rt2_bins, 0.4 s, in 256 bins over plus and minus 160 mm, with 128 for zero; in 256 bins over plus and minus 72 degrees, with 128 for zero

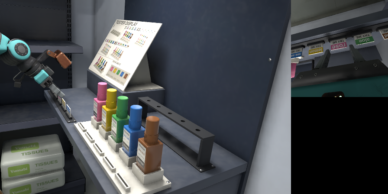R 457 267 853, 62 26 -74, -39 92 0, 61. Camera 650 -708 1165, 17 94 -31, 99 -15 9

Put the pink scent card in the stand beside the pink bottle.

0 128 128 118 128 128 128 113
